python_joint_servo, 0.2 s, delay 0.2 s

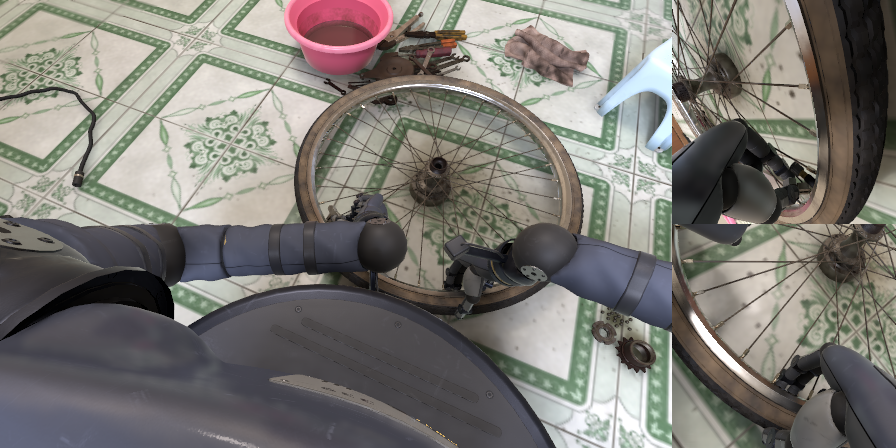R joints 63 39 -102 110 56 -60 61, 368 -92 61, -50 -3 -87, 81 35 -47, 35, tips 14 19 124, 23 69 126, 6 69 125, -10 43 56, -22 42 51. L joints 22 23 -65 108 -13 -100 -4, 430 158 75, 19 81 -55, -72 50 48, 0, tips 15 -38 124, 17 -54 125, 7 -45 62, -10 -43 56, -22 -42 51. Torso joints 10. Camera 109 26 702, 43 19 -88, 40 -92 0
right.servo_j([1.103, 0.680, -1.778, 1.914, 0.977, -1.047, 1.072])
right.gripper.move(0.035)
right.move_thumb(0.014, 0.019, 0.124)
right.move_index(0.023, 0.069, 0.126)
right.move_middle(0.006, 0.069, 0.125)
right.move_ring(-0.010, 0.043, 0.056)
right.move_little(-0.022, 0.042, 0.051)
left.servo_j([0.388, 0.401, -1.128, 1.893, -0.234, -1.740, -0.063])
left.gripper.move(0.000)
left.move_thumb(0.015, -0.038, 0.124)
left.move_index(0.017, -0.054, 0.125)
left.move_middle(0.007, -0.045, 0.062)
left.move_ring(-0.010, -0.043, 0.056)
left.move_little(-0.022, -0.042, 0.051)
torso.move(0.010)

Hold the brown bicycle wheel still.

right.servo_j([1.104, 0.680, -1.775, 1.917, 0.973, -1.045, 1.078])
right.gripper.move(0.020)
right.move_thumb(0.021, 0.057, 0.111)
right.move_index(0.021, 0.049, 0.119)
right.move_middle(0.005, 0.052, 0.118)
left.servo_j([0.399, 0.422, -1.011, 1.914, -0.023, -1.726, -0.132])
left.move_thumb(0.022, -0.052, 0.119)
left.move_index(0.019, -0.040, 0.119)
left.move_middle(0.006, -0.045, 0.062)
left.move_ring(-0.011, -0.044, 0.055)
